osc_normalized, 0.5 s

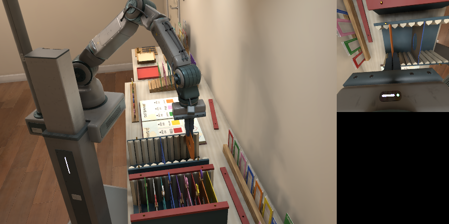R -148 -515 193, 0 -1 -100, -38 92 -1, 1. Base. Camera -1055 -713 847, 82 25 -52, 26 -96 -5

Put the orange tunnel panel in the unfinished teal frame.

[-0.001, -0.001, -0.420, 0.000, 0.000, 0.000, 1.00, 0.000, 0.000, 0.000]
